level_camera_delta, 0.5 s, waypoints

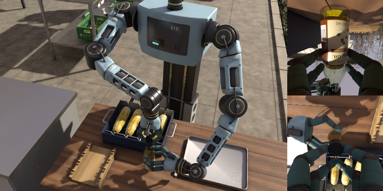R 24 878 781, 0 100 0, -97 0 24, 23, tips 19 -18 130, 19 21 130, -19 6 130, -19 -3 130. L 21 973 761, -88 12 47, -47 0 -88, 42, tips 19 28 130, 19 -30 131, -19 -30 131, -19 28 130. Base. Camera 1068, 0 64 77, 100 1 0

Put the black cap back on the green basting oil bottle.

R512501485500633501485t501527488i501460475m500463470r500537468 L500501500500500500485t500470488i500546476m500546477r500456477 B500500500
